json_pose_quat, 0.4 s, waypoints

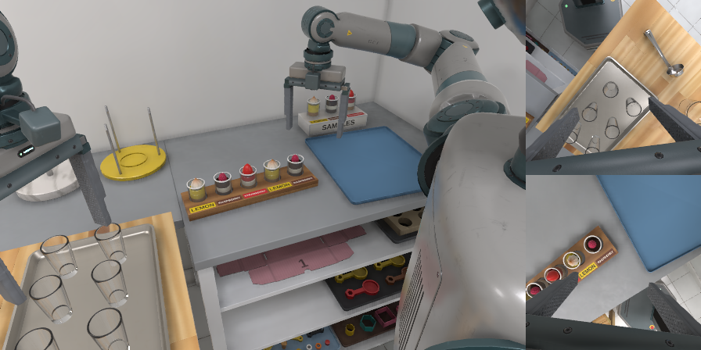R 383 -519 214, 1 0 -100, -100 3 -1, 128. L 551 112 315, 0 0 -100, 0 100 0, 128. Base. Camera 182 308 637, 33 -76 -56, -93 -37 -4
{"right": {"position": [0.383, -0.519, 0.214], "rotation": [0.002, -0.695, 0.719, -0.002], "gripper": 0.128}, "left": {"position": [0.551, 0.112, 0.315], "rotation": [0.000, 0.000, -1.000, 0.000], "gripper": 0.128}, "base": [0.000, 0.000, 0.000]}

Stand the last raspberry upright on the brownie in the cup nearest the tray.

{"done": true}
